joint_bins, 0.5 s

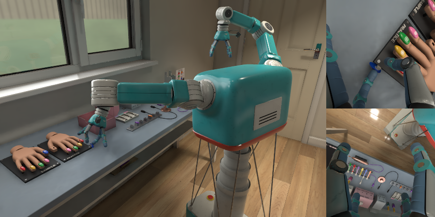R joints 126 68 -68 109 133 -106 -12, 329 -186 372, 0 0 -100, 0 100 0, 126, tips 0 -73 123, 72 0 123, 0 72 123, -72 0 123. L joints 59 92 -72 105 69 -93 -40, 371 591 31, -19 53 -83, -27 78 56, 22, tips 0 18 123, 96 0 108, 0 -18 123, -94 0 110. Torso joints 303. Base. Camera -557 834 560, 76 -53 -37, -57 -82 0

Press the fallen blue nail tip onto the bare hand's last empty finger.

128 128 128 128 128 128 128 255 128 128 128 128 128 128 128 128 128 128 128 128 128 131 129 127 129 129 124 44 128 128 128 128 128 128 128 128 128 128 128 128 128 128 128 128
